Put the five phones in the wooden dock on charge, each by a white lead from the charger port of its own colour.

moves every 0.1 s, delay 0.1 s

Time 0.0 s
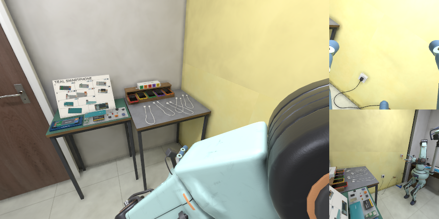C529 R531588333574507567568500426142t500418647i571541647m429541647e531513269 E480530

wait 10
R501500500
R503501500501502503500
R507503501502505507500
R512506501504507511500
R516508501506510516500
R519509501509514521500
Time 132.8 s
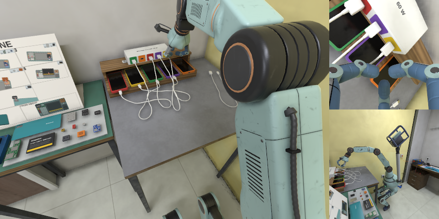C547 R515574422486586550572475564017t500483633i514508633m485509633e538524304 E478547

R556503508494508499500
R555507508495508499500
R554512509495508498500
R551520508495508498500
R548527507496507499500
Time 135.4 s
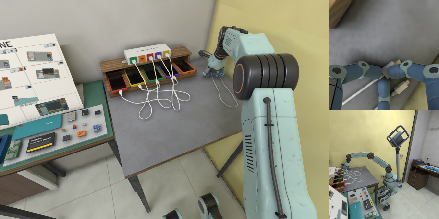C547 R564611433500593537586481548010t500488633i512507632m488507634e554543324 E478547

R500507500t500500499i496498501
R500508500
hold
Ri497499502
hold
Rt500502499i500500501m503499498
Rt500504498i498499500m506497496
Rt500507496i495497497m510494493
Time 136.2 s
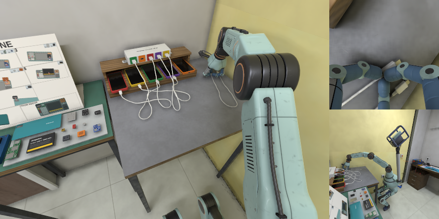C547 R564612433500593538586481548007t500488632i508504629m489507633e554543324 E478547

R500507499t500510493i491495495m513492490
Ri492495495
R500504500t500507495
R500501500
R500497500
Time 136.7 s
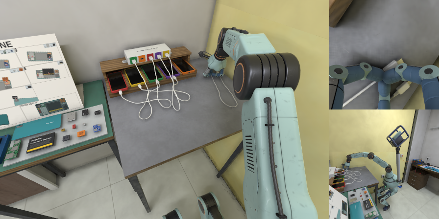C547 R564612433500593537586481548001t500491631i506503627m492505631e554543324 E478547

R500493500t500508495i492495496m511493492
R500489500t500505497i495497499m507495495
R500485500
R500483500t500498502i500500504m498501502
R500489500i499500503m499501501
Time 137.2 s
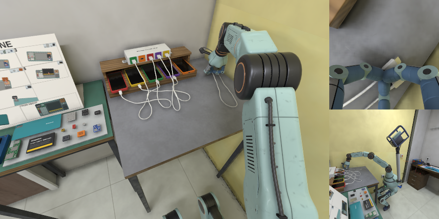C547 R564606433500593537586481548000t500491632i505503630m492505632e554542323 E478547

R500496500t500499501i498499503
Ri497498501
Ri496498500
Rt500501499i499500499m501499499
R500495500i501501499
